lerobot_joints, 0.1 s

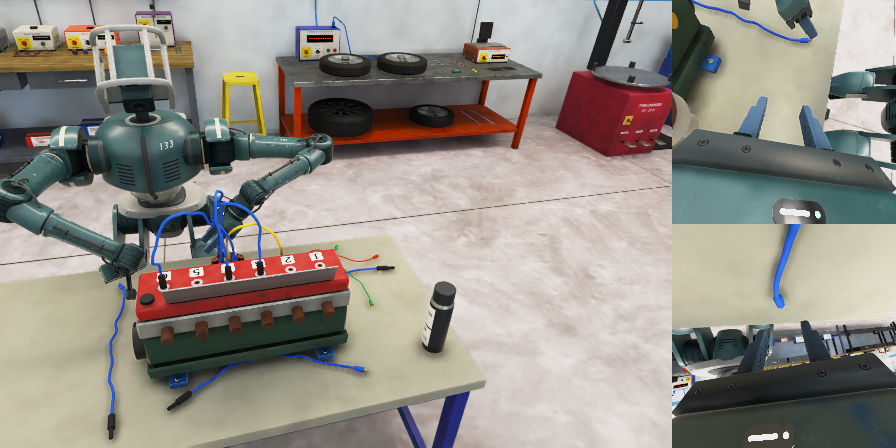R joints 98 16 -123 96 128 -91 42, 296 -116 60, -64 -31 -70, 44 -90 0, 46. L joints 94 79 -104 137 110 -45 -40, 313 143 140, 5 -69 -72, -100 -8 1, 46. Torso joints 231. Base. Camera 1485 161 954, -80 26 -54, 28 96 5
{"right_j1.pos": 97.7, "right_j2.pos": 15.8, "right_j3.pos": -122.8, "right_j4.pos": 96.3, "right_j5.pos": 128.3, "right_j6.pos": -91.1, "right_j7.pos": 41.8, "right_grip.pos": 42, "left_j1.pos": 93.6, "left_j2.pos": 78.9, "left_j3.pos": -103.5, "left_j4.pos": 136.9, "left_j5.pos": 109.9, "left_j6.pos": -45.3, "left_j7.pos": -39.6, "left_grip.pos": 42, "t1.pos": 231.3, "forward.pos": 0.0, "left.pos": 0.0, "turn_left.pos": 0.0}

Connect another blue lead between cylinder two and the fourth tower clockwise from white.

{"right_j1.pos": 97.5, "right_j2.pos": 15.4, "right_j3.pos": -123.5, "right_j4.pos": 96.1, "right_j5.pos": 128.2, "right_j6.pos": -90.4, "right_j7.pos": 41.4, "right_grip.pos": 42, "left_j1.pos": 93.4, "left_j2.pos": 78.0, "left_j3.pos": -103.1, "left_j4.pos": 135.9, "left_j5.pos": 113.1, "left_j6.pos": -47.9, "left_j7.pos": -44.7, "left_grip.pos": 42, "t1.pos": 229.9, "forward.pos": -0.2, "left.pos": 0.2, "turn_left.pos": 0.0}
